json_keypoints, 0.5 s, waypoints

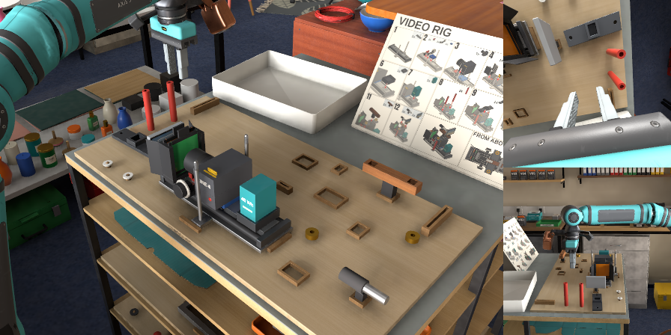R 739 35 184, 0 0 -100, 30 95 0, 33. Base. Camera -151 -637 665, 73 39 -57, 47 -88 -1
{"arm": {"points": [739.4, 35.9, 303.9, 731.5, 10.2, 184.0, 747.1, 60.5, 183.8]}, "base": [0.0, 0.0, 0.000]}

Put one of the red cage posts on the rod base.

{"arm": {"points": [784.3, 98.6, 265.1, 776.8, 73.8, 145.0, 792.5, 124.1, 145.2]}}
